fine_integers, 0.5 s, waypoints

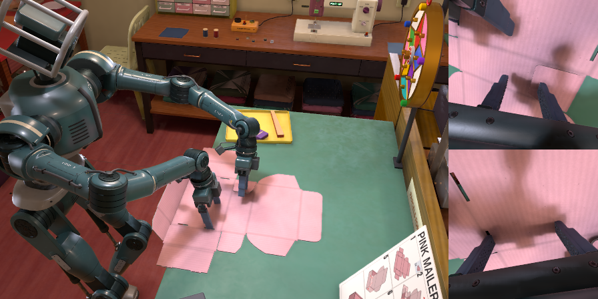R 532 -72 877, 22 0 -97, -1 100 0, 101. L 609 33 895, 1 -32 -95, 1 95 -32, 50. Base. Camera 765 -1011 1848, -16 78 -60, 98 20 -1
53169,-7236,87652,-100,29151,10,10146,60902,3283,89490,166,30922,-5112,5039,0,0,0

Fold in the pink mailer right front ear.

53180,-7331,85972,-118,29223,-22,10170,61153,7444,93104,170,31295,-2203,5043,4,0,1
